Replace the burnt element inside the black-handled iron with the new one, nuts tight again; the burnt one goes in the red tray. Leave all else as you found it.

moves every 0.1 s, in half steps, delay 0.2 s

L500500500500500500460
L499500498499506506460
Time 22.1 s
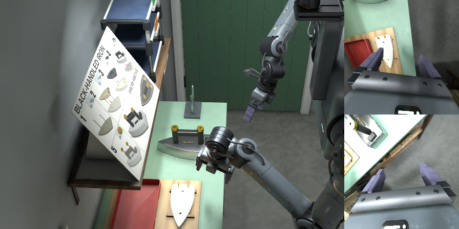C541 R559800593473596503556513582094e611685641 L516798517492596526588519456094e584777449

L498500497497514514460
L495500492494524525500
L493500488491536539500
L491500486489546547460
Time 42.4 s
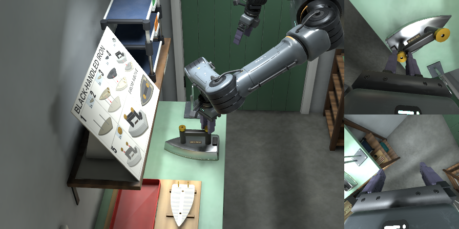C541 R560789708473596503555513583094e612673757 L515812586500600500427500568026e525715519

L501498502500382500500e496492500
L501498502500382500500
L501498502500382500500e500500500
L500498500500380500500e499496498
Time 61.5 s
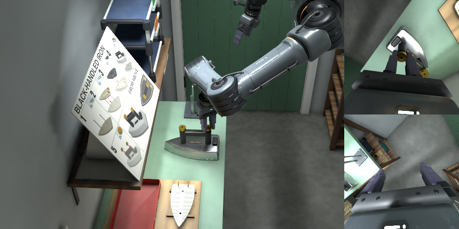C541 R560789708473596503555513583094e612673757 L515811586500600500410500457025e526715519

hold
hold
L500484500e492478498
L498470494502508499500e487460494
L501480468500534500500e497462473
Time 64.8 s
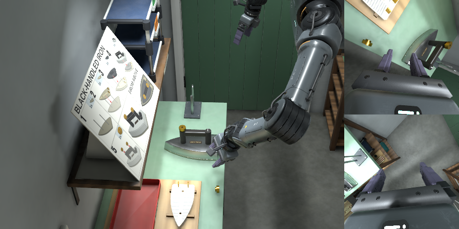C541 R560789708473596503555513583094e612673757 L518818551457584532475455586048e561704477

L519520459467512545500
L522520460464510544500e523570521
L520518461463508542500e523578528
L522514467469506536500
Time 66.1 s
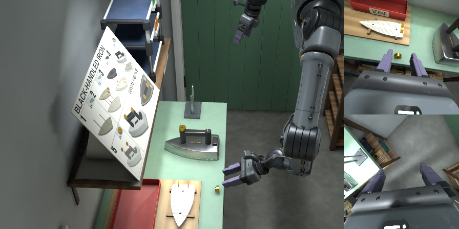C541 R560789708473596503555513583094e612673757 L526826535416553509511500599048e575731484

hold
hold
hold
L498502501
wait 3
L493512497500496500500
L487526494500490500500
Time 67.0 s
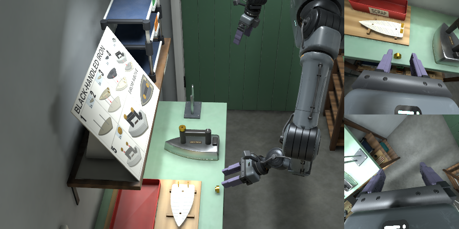C541 R560789708473596503555513583094e612673757 L526826535416553509511500599048e575731484

L482538495500486500500
L480540494500486500500
L481532496498490501500
L483522496
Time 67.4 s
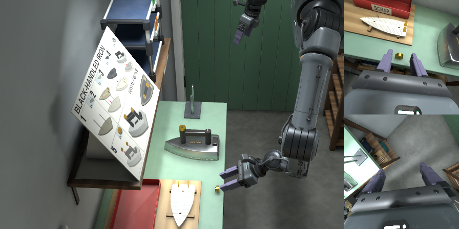C541 R560789708473596503555513583094e612673757 L524831534415553504505500600048e574736488

L486516497500498500500
L488512500
L494506502
hold
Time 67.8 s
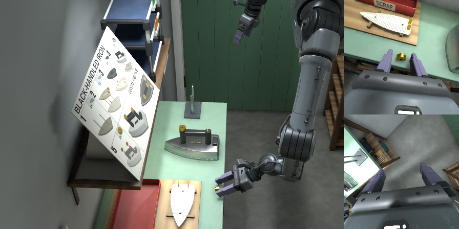C541 R560789708473596503555513583094e612673757 L520837533415553500500500600048e574740492

hold
L499500498499500498460
L500500500500500500460
L500500500500500500460
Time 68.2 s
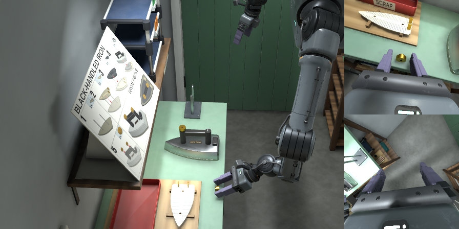C541 R560789708473596503555513583094e612673757 L519838533415553500500500600048e574740492

hold
hold
L500500500500500500466
hold
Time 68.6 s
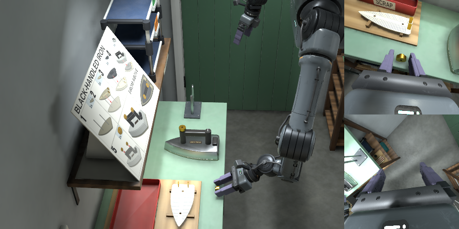C541 R560789708473596503555513583094e612673757 L519838533415553500500500600034e574740492

hold
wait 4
L500494500501500494500
L500488500501500487500
L497484502501502478500
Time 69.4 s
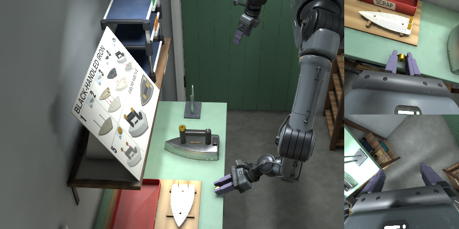C541 R560789708473596503555513583094e612673757 L519838533416553500500500600025e574740492

L497484507499502472500
L496488512500502467500
L496496517500504462500
L496498517499504461500
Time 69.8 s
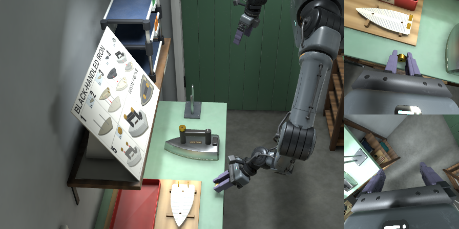C541 R560789708473596503555513583094e612673757 L519835534426567500501500600025e571731486

L496496517499504461500
L498496515500504462500
L499498513499504461500e468476501
L498502515499504461500
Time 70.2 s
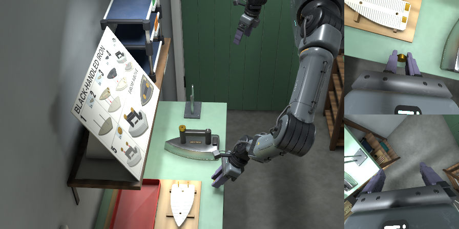C541 R560789708473596503555513583094e612673757 L518834538448585501504501600025e568721480

L495504515499504461500
L500508514498504459500
L499510513496502460500
L497512514496502460500
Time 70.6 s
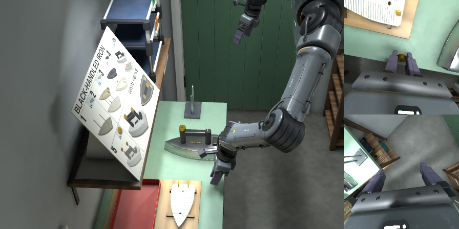C541 R560789708473596503555513583094e612673757 L518834541475597502507500600025e560718483

L498510515497502462500
L498508515497504462500
L498508515496504464500
L499508513497502469500
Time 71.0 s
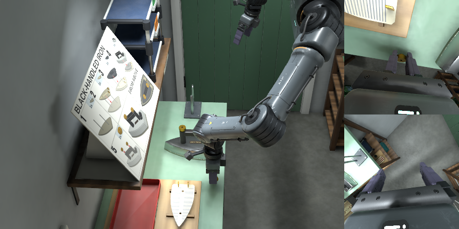C541 R560789708473596503555513583094e612673757 L517836544503600499509500600025e549722492

L500510507497500476500
L502514503498500485500
L501514502499500491517
hold
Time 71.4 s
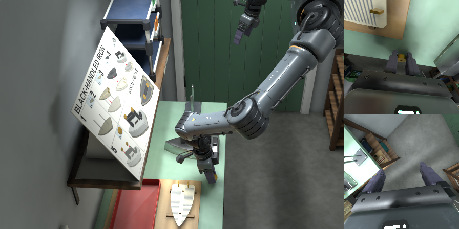C541 R560789708473596503555513583094e612673757 L517838546524597497511500599025e540726505

hold
hold
hold
hold
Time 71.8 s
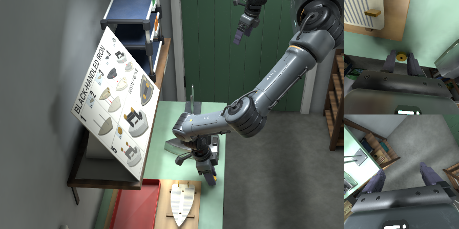C541 R560789708473596503555513583094e612673757 L517840546527596497511500599040e539727508

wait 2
L500484500502502506500
L497466499503508512500
L496446498506534513500
L494432499509562514500
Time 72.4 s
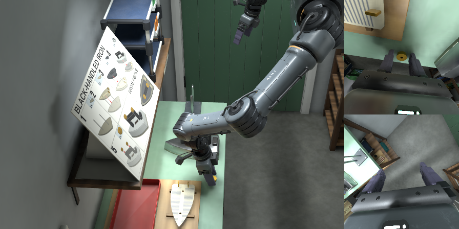C541 R560789708473596503555513583094e612673757 L517838546525597497511500599042e540726506

L494420502511582514500
L496416500510592512500
L493418504510598512500
L489422516511598510500e500448474
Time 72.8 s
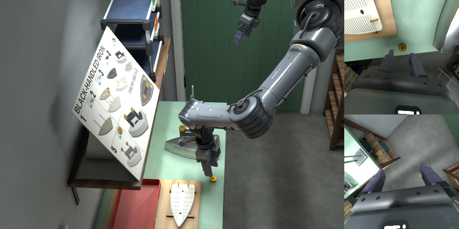C541 R560789708473596503555513583094e612673757 L516824546513599496551497586042e541717497

L476436541510598508500
L462454567508596505500
L454476588504586502500
L449492599501576502500
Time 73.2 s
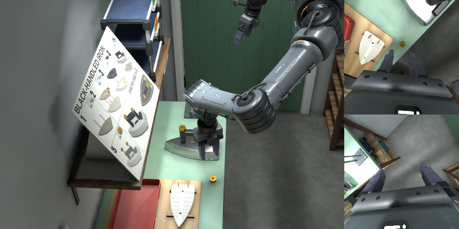C541 R560789708473596503555513583094e612673757 L513807550501600498596499528042e541707492

L447500603500570500500
L447502600500566500500
L452502589500558500500e450488593
L460500575500550500500e458474583
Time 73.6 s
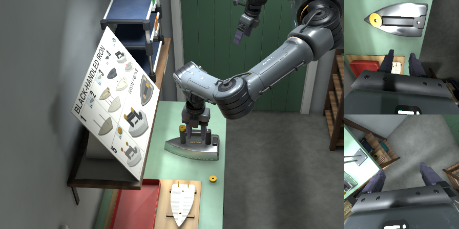C541 R560789708473596503555513583094e612673757 L502804571500600500595500468042e528707509

L471498551500536500500e474480559
L483500530500520500500e486490535
L494502513500508500500
hold
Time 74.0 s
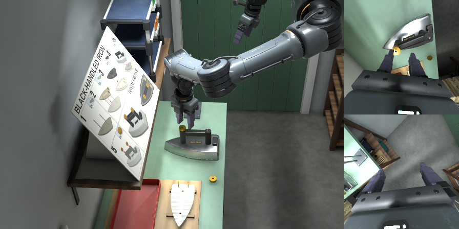C541 R560789708473596503555513583094e612673757 L493804587500600500576500435042e519704527

hold
hold
hold
hold
hold
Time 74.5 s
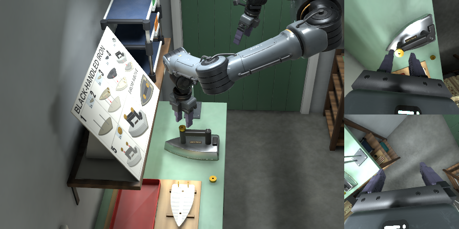C541 R560789708473596503555513583094e612673757 L492804589500600500574500433042e518703529

L494510499
L488520500
L491530501
L494534502
L497528499
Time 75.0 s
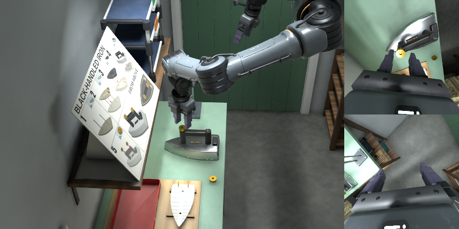C541 R560789708473596503555513583094e612673757 L491807589500600500574500433042e518704530

L498518501
hold
hold
L499500498501502502460
